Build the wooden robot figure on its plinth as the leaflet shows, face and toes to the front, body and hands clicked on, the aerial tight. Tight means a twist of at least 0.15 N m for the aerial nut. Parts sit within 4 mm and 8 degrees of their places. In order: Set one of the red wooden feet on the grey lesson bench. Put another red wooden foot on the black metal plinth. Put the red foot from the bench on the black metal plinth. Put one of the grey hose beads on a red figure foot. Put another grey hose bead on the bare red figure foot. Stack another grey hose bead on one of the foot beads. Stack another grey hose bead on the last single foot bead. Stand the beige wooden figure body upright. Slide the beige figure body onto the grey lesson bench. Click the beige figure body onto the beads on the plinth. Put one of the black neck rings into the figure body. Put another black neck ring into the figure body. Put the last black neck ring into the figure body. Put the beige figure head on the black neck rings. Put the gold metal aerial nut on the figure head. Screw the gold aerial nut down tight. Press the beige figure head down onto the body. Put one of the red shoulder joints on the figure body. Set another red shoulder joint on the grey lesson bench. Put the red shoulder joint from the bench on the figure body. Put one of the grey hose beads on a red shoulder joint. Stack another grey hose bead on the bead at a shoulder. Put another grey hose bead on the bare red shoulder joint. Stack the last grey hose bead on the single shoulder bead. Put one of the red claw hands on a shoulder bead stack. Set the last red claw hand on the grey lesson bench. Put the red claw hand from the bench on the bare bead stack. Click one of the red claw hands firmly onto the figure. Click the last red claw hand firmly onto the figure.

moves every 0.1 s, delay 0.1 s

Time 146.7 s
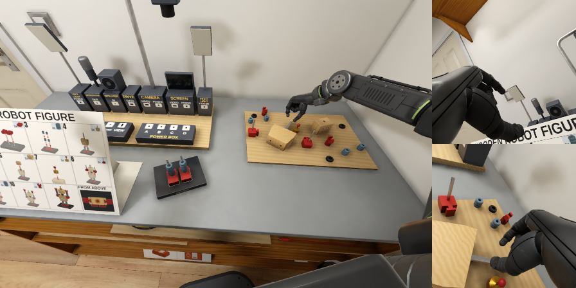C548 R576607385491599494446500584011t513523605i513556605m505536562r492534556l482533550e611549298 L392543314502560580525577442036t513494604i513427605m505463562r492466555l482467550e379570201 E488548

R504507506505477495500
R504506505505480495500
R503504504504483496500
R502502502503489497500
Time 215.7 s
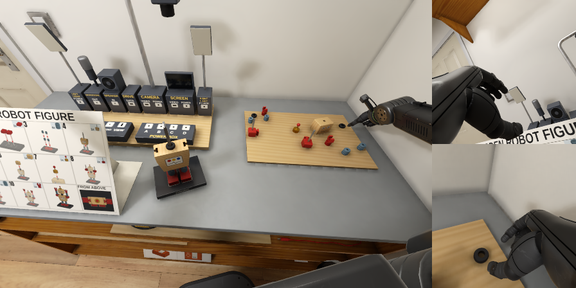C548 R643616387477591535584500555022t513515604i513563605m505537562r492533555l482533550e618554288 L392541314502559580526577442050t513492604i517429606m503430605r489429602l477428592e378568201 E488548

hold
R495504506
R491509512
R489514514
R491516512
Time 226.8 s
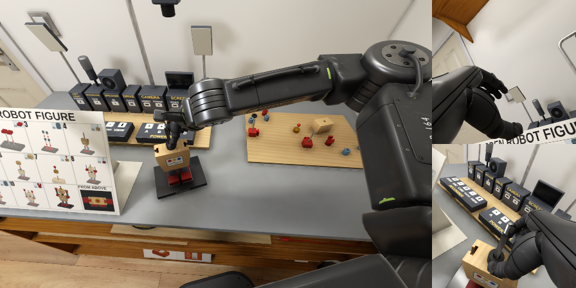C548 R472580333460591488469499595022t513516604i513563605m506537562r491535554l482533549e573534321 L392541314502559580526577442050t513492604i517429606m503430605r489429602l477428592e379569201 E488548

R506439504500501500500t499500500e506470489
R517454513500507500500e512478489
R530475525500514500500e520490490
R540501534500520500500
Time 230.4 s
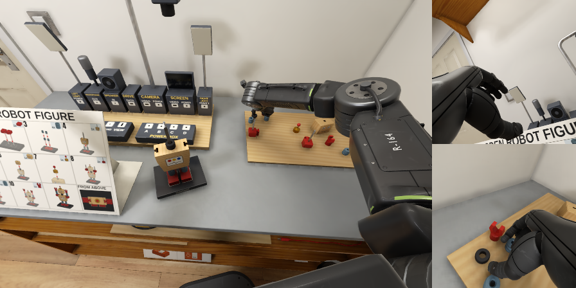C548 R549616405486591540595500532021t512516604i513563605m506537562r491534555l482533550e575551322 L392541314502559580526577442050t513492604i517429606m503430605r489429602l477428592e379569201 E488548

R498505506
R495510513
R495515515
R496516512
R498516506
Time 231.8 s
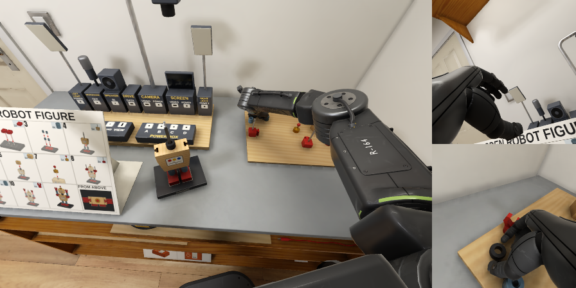C548 R547624410486590540595500532020t513516604i513562605m506537562r491534555l482533550e567558324 L392541314502559580526577442050t513492604i517429606m503430605r489429602l477428592e379569202 E488548

Rt500504500i500496500
Rt499504500
Rt499504500i500496500
Rt499505500i500496500
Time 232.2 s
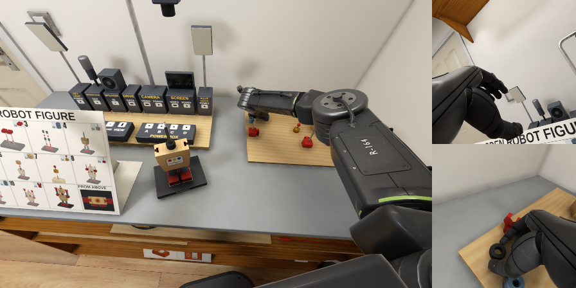C548 R547624410486590540595500532016t514519605i513557605m506537562r491534555l482533550e567558324 L392541314502559580526577442050t513492604i517429606m503430605r489429602l477428592e379569202 E488548

Rt499505500i500496500
Rt499506500i500496500
Rt499505499i500498499
Rt500508498i501495498m500500498r500500498l500500498
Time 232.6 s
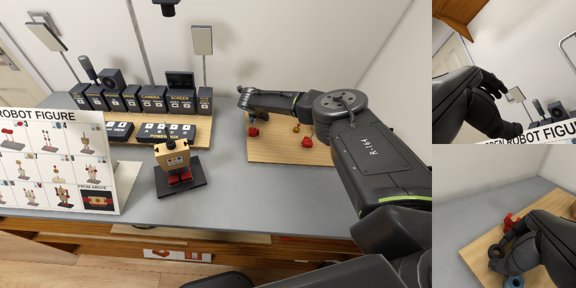C548 R547624410486590540595500532013t514520605i513555606m506537562r491534555l482533550e567558324 L392541314502559580526577442050t513492604i517429606m503430605r489429602l477428592e379569202 E488548

R502502500500501499500m500500497
R502497500t499509498i500494499r500500498
R502487499i500494499m500500497r500500498l501500498
R499474496500497500500r500500498e510481499
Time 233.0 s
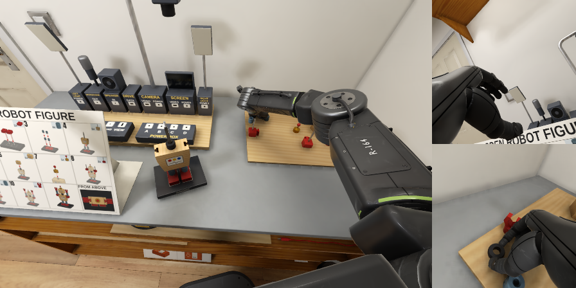C548 R547624410487591540595500531012t514521605i513554605m506537559r492534553l482533548e567558324 L392541314502559580526577442050t513492604i517429606m503430605r489429602l477428592e379569202 E488548

R492460489500492500500t500505499i501495499m500500498r500500498l500500498e520471497
R484454479500486500500t501505499r500501498l500501499e527465493
R476455470500481500500i501494499r500501499
R469460463500477500500
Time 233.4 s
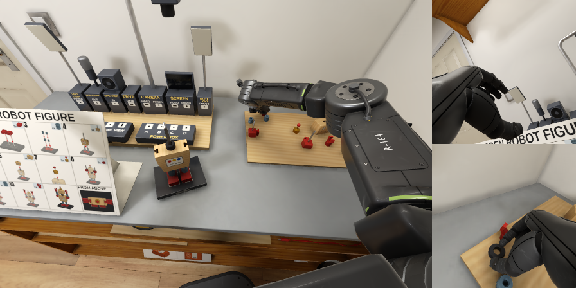C548 R545614407484590540593500538012t513521605i513555605m506537557r492534551l482533546e572550323 L392541314502559580526577442050t513492604i517429606m503430605r489429602l477428592e379569201 E488548

R465465459499475500500
R463467457499475500500
R462468456499474501500t501507499i501493498e519479489
R462468456499474501500m500500499r500500499l500500499e517480489
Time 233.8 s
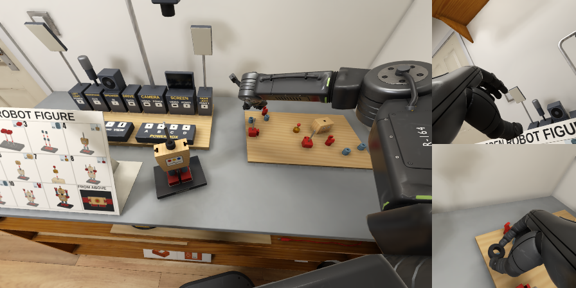C548 R533601395475591534580499561012t513521605i513555606m506537557r492535551l482534546e582541319 L392541314502559580526577442050t513492604i517429606m503430605r489429602l477428592e379569201 E488548

R462468456499474501500e513481490
R462469456499474500500e510483491
R462469457499474500500e507483492
R461469457500474500500
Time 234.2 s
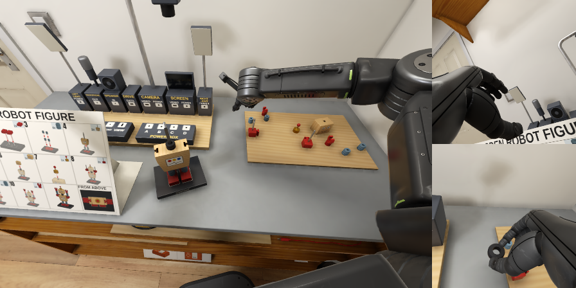C548 R520591381466591525559500581012t513521605i513554605m506537556r492535550l482534545e587535315 L392541314502559580526577442050t513492604i517429606m503430605r489429602l477428592e379569201 E488548

R461468457500474501500t499505499i500497499
R461468456500475501500
R462468456499475501500t499501501i500501502m499500507r500499506l500499505
R461468456499474500500t500501501e495483497
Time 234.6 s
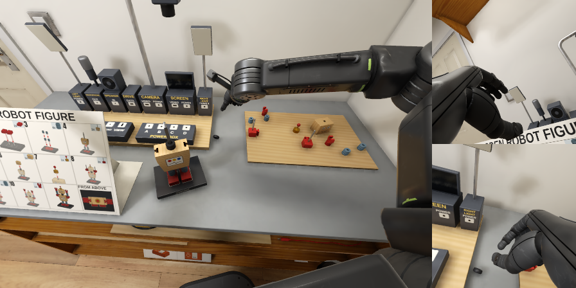C548 R507581367460591515534499594001t513529603i514548604m506537556r492535550l482534545e588530313 L392541314502559580526577442050t513492604i517429606m503430605r489429602l477428592e379569201 E488548

R461468457499474500500t500502501i500499501e492483498
R461468457499474500500t500504500i500495500m500500501e490482498
R468474464500478500500t499505500i500495500e491486499
R480483477t500505500i501495500
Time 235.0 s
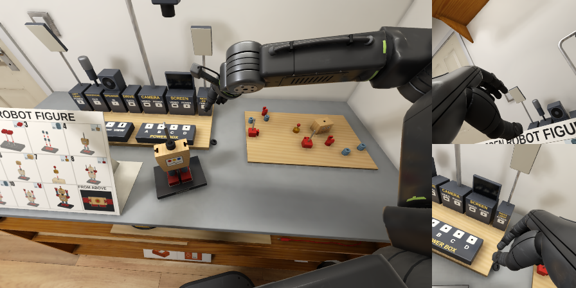C548 R494571353458591503506500600000t513531605i514547606m505537563r492534556l482533550e586525313 L392541314502559580526577442050t513492604i517429606m503430605r489429602l477428592e379569201 E488548

Rt500505500i501496499
R499497496499498501500t501505498i501493498r500500499l501500499
R501499499t501505498m500500498r500500498l501500498
Rr500500498
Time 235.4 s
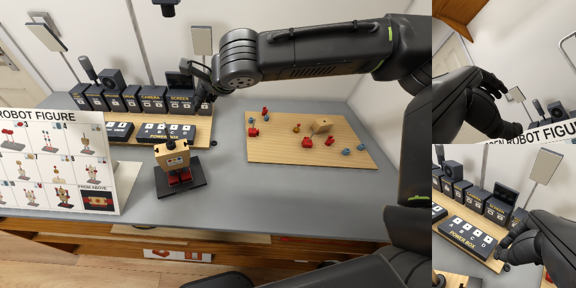C548 R489567347458591498494500600000t513534605i514543605m505536562r492534555l482533550e584522313 L392541314502559580526577442050t513492604i517429606m503430605r489429602l477428592e379569202 E488548

Rt501507498i501495498m500500497r500500498l500500498
R502503501t501506499i501496499
R506513505t500498500i500504501m501500500r500501500l500500501
R511527512t500486500i499515501m500500502r500500502
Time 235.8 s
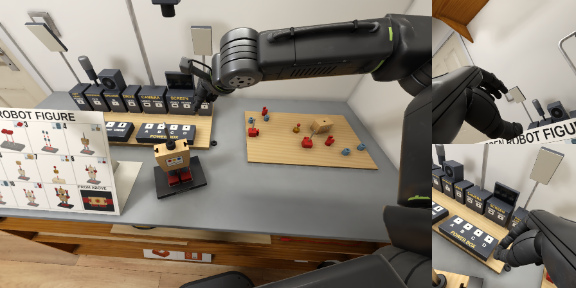C548 R489567347458591497494501600000t513534605i514543605m505536559r492534553l482533548e584523313 L392541314502559580526577442050t513492604i517429606m503430605r489429602l477428592e379569201 E488548

R516542519t500482500i498520500m500500503
R520553524i499516499r500500502l500500501e510529505
R522560527i499508499l500500501e511531504
R523563528e508532504
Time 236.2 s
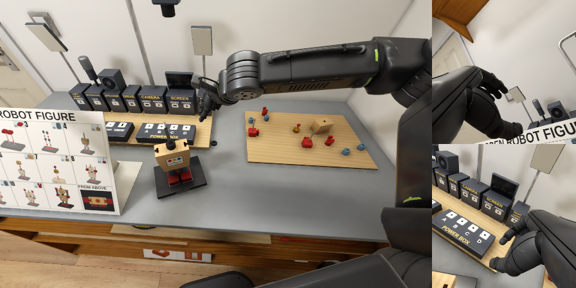C548 R493579353458591497494501600017t513519605i513561606m505536562r492534555l482533549e587530314 L392541314502559580526577442050t513492604i517429606m503430605r489429602l477428592e379569202 E488548

R523564528e507535504
R523563528501501500500e504533504
R522562528
R521558526
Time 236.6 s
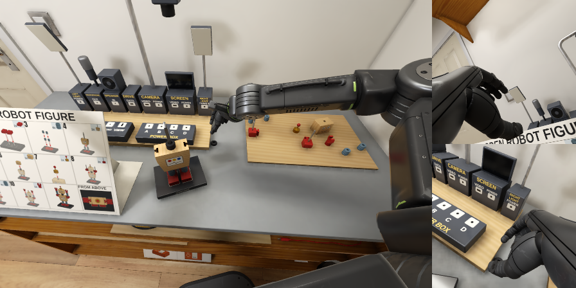C548 R500599362458590497494501600021t513516605i513563605m505536562r492534556l482533550e589540315 L392541314502559580526577442050t513492604i517429606m503430605r489429602l477428592e379569201 E488548

R518547521
R513534515
R508519508
hold
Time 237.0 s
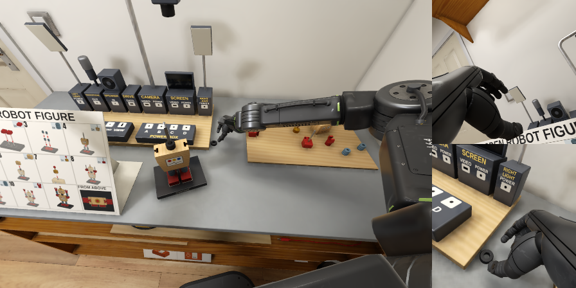C548 R506616370458591497494501600021t513516605i513563605m505536562r492534556l482533550e589549316 L392541314502559580526577442050t513492604i517429606m503430605r489429602l477428592e379569201 E488548

hold
hold
R493504499
R486509499
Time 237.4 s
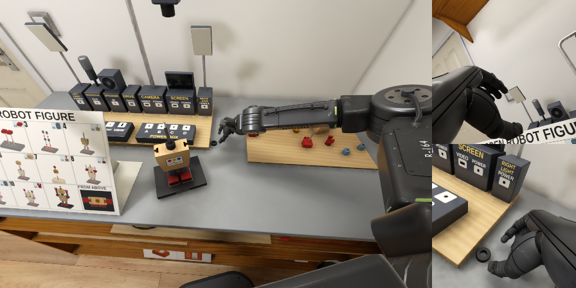C548 R507618371458591497494500600021t513516605i513563605m505536562r492534556l482533550e589551316 L392541314502559580526577442050t513492604i517429606m503430605r489429602l477428592e379569201 E488548

R484514499
R487516499e485509507
R493517499
R498516499
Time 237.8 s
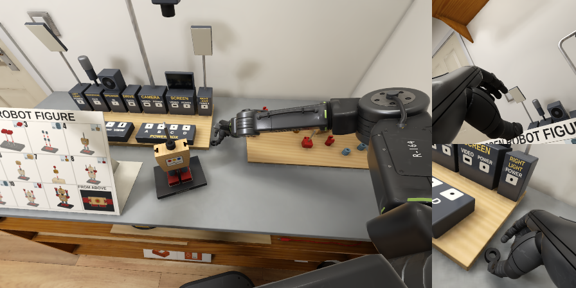C548 R502622371458591497494500600021t513516605i513563605m505536562r492534556l482533550e585553318 L392541314502559580526577442050t513492604i517429606m503430605r489429602l477428592e379569201 E488548

R500512499
hold
hold
Rt499499500
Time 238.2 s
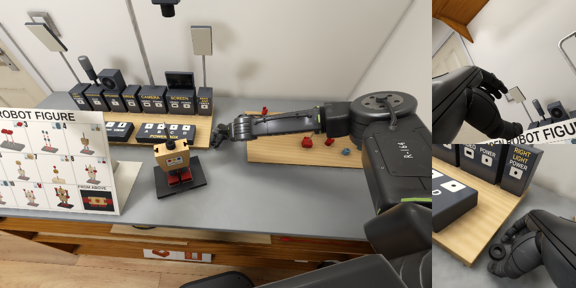C548 R501626371457590498494500600021t513516605i513563605m505536562r492534556l482533550e584556319 L392541314502559580526577442050t513492604i517429606m503430605r489429602l477428592e378569202 E488548

hold
hold
Rt499506500i500495500
hold
Ri500494500
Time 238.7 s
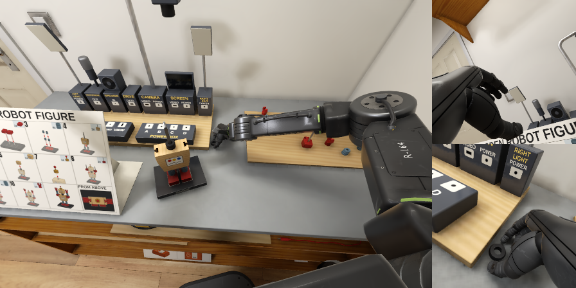C548 R501626371457590497494500600020t513516605i513561605m505536562r492534556l482533550e583555319 L392541314502559580526577442050t513492604i517429606m503430605r489429602l477428592e378569202 E488548

Rt500507500i500494500
Rt499507499i500494500
Rt499508499i500494500
Rt499508499i501494500
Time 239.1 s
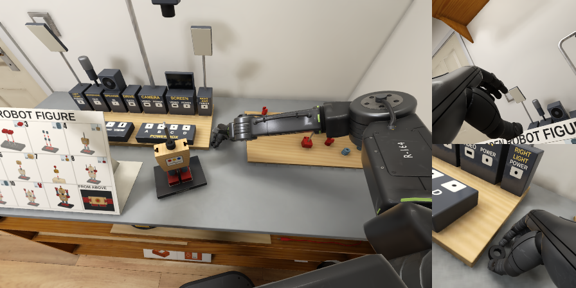C548 R501626371457590497494500600014t513519605i513554606m505536562r492534556l482533550e583555319 L392541314502559580526577442050t513492604i517429606m503430605r489429602l477428592e378569202 E488548

Rt499505499i500496499
Rt500508498i501494498m500500498r500500498l500500498
Rm500500497
R501498499t499510498i501492498r500500497l501500498
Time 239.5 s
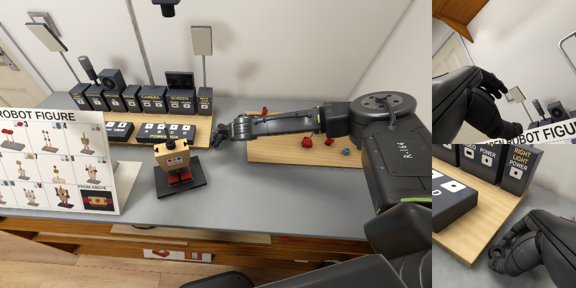C548 R501626371457590498495500600012t514520605i513553606m505537561r492534555l482533549e583556319 L392541314502559580526577442050t513492604i517429606m503430605r489429602l477428592e378569202 E488548

R501489499m500500497l501500498
R500476498500499500500
R498460496500498500500t501507499i501493498m500500498r500500498e504474498
R495449491500495500500l500501499e505466497
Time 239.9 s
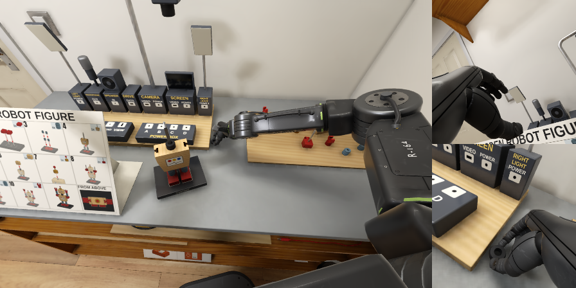C548 R501622370458591497494500600011t512521605i513553606m505537558r492534552l483533547e584554318 L392541314502559580526577442050t513492604i517429606m503430605r489429602l477428592e379569201 E488548

R492442487500492500500r500501499
R488441480500489500500
R483441475500487500500
R479443470500486500500e500466494
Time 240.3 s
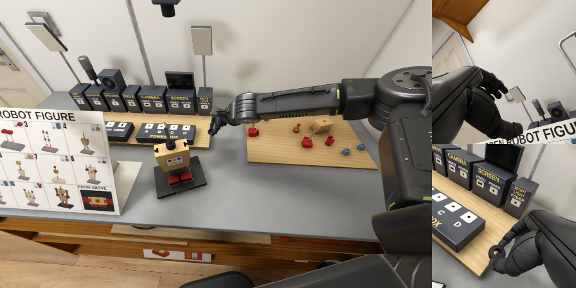C548 R498604366458591494485500599012t513520605i513553606m505537557r492535551l482534546e586543317 L392541314502559580526577442050t513492604i517429606m503430605r489429602l477428592e379569201 E488548

R477445466500486500500t500509498i501493498e496468495
R476447464499486500500i501492498m500500499r499500499e494469495
R475448463499486500500l500500499e493471495
R475448463499486500500t501509498e491472495
